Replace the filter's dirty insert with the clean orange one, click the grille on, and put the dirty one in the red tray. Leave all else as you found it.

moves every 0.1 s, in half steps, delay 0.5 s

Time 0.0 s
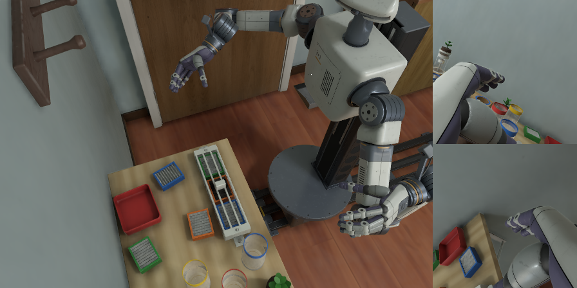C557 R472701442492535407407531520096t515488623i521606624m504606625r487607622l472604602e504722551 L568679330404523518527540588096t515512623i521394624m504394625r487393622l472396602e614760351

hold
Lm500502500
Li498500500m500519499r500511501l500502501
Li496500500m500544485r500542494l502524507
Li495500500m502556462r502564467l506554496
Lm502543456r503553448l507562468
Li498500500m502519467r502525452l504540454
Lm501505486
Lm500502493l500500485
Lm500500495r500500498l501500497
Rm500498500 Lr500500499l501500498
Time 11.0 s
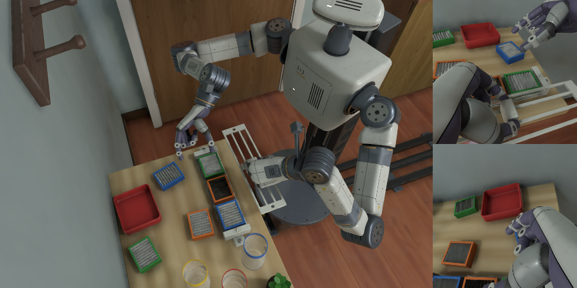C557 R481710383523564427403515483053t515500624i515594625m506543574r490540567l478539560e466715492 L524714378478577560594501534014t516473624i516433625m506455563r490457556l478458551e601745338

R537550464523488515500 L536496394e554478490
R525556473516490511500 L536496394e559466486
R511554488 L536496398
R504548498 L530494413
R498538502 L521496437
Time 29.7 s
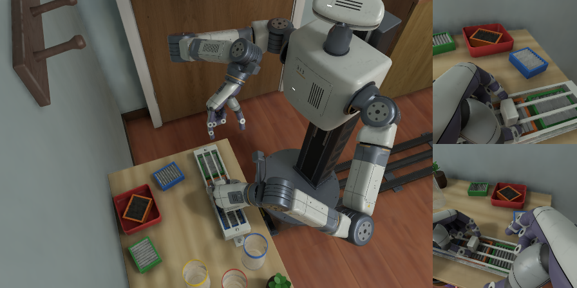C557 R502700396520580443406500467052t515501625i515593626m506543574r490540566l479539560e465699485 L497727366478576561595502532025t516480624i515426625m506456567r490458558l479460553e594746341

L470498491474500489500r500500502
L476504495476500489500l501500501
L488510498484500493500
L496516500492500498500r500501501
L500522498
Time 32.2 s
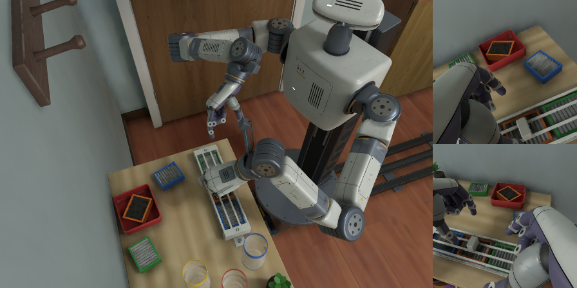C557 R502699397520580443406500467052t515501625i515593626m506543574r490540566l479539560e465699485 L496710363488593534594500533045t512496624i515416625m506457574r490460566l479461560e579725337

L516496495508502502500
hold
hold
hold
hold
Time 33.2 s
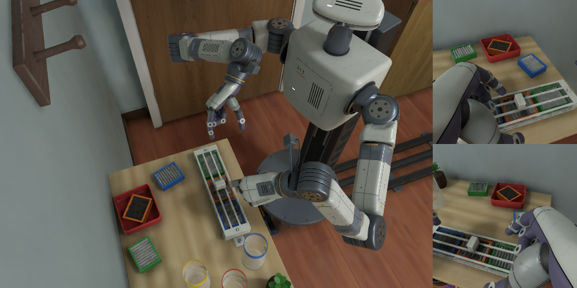C557 R502700396520580443406500467052t515501625i515593626m506543574r490540566l479539560e465699486 L515704359481580557594500533040t515491624i515416625m506457574r490460566l479461560e596733333

hold
hold
hold
hold
hold
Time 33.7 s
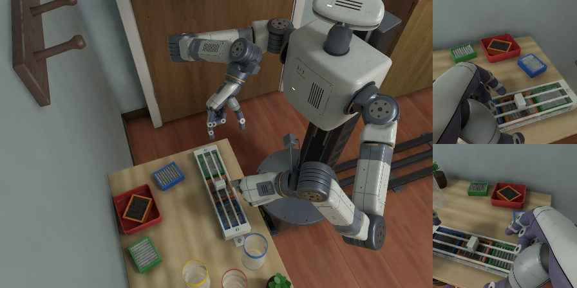C557 R502700396520580443406500467052t515501625i515593626m506543574r490540566l479539560e465699485 L515704359481580557594500533040t515491624i515416625m506457574r490460566l479461560e596733333

done
